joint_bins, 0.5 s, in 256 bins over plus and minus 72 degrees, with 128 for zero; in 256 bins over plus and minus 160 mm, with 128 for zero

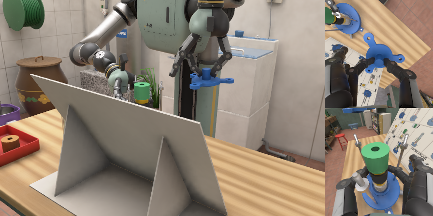R joints 51 9 -68 98 -35 -13 145, 447 293 131, 6 94 -34, 100 -7 0, 38, tips 0 -30 144, 23 77 145, 0 26 146, -23 84 143. L joints 0 133 -3 112 -69 38 70, 397 493 259, -1 0 -100, -68 73 1, 15, tips 0 18 144, 23 -77 145, 0 -15 146, -23 -81 144. Torso joints 647. Camera 969 977 438, -62 -70 -35, -75 66 2

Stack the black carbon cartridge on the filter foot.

126 128 127 127 129 129 125 47 128 128 128 128 128 128 128 128 128 128 128 128 128 128 128 128 128 128 128 1 128 128 128 128 128 128 128 128 128 128 128 128 128
